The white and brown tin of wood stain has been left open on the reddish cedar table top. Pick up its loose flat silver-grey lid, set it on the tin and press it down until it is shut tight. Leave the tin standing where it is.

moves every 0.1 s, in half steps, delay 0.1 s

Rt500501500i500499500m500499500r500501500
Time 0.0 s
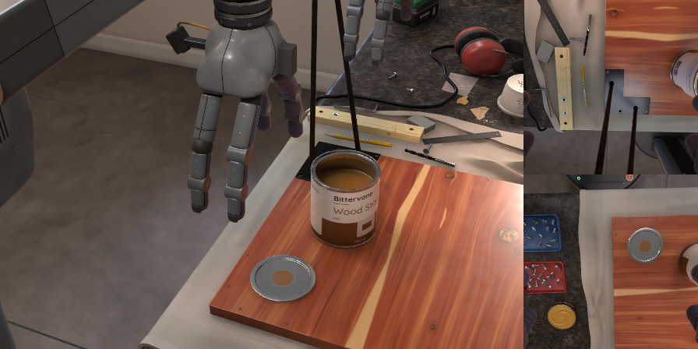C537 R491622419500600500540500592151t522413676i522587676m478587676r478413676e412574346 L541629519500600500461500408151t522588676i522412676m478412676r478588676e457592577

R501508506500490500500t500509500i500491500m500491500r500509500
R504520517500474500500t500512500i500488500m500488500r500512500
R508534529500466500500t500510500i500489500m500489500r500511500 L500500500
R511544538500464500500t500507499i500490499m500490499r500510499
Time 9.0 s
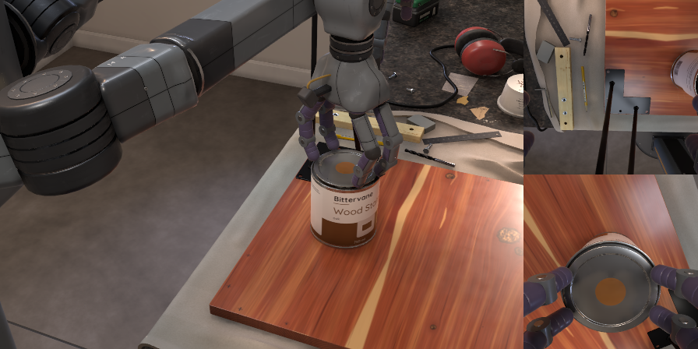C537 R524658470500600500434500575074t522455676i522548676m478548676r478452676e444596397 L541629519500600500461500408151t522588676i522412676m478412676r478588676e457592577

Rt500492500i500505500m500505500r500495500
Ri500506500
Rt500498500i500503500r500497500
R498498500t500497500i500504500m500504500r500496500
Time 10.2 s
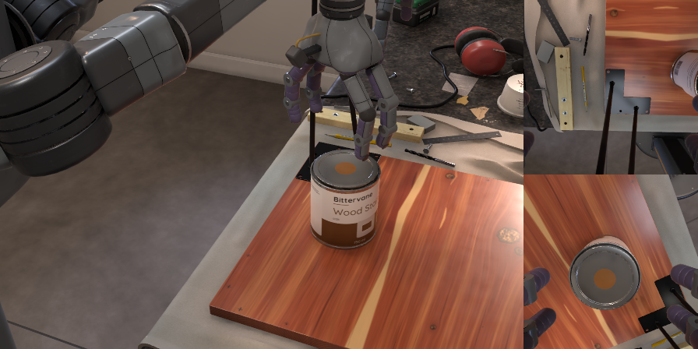C537 R519640470501600500434500575115t522433676i522567676m478567676r478433676e441587394 L541629519500600500461500408151t522588676i522412676m478412676r478588676e457592577

R466460498
R474474499
R486486500
hold
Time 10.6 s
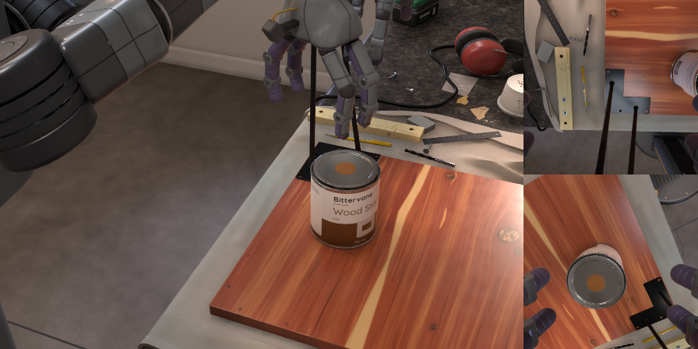C537 R513633469501600500434500575115t522433676i522567676m478567676r478433676e440584391 L541629519500600500461500408151t522588676i522412676m478412676r478588676e457592577

hold
hold
hold
R498500498
hold
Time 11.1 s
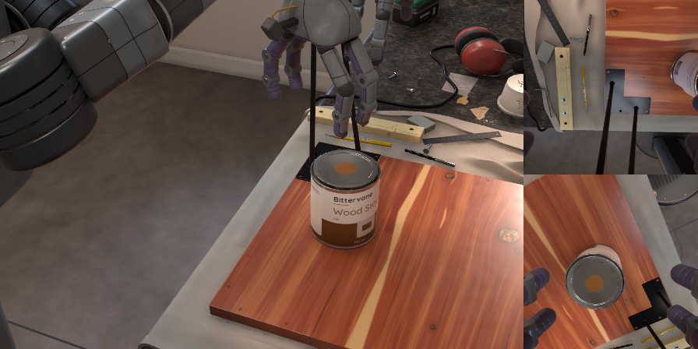C537 R513633469500600500434500575115t522433676i522567676m478567676r478433676e440584391 L541629519500600500461500408151t522588676i522412676m478412676r478588676e457592577

hold
hold
hold
hold
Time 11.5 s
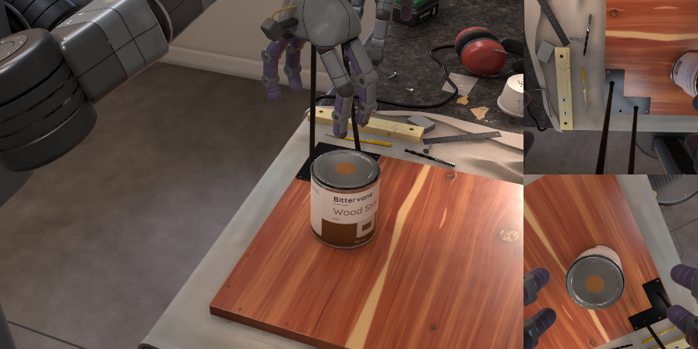C537 R513633469500600500434500575115t522433676i522567676m478567676r478433676e440584391 L541629519500600500461500408151t522588676i522412676m478412676r478588676e457592577

hold
hold
hold
hold
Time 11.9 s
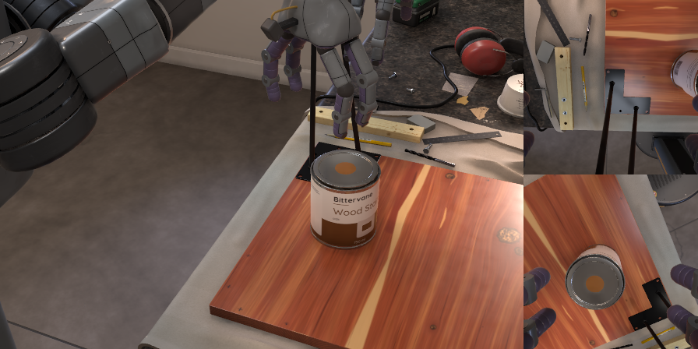C537 R513633469500600500434500575115t522433676i522567676m478567676r478433676e440584391 L541629519500600500461500408151t522588676i522412676m478412676r478588676e457592577

done
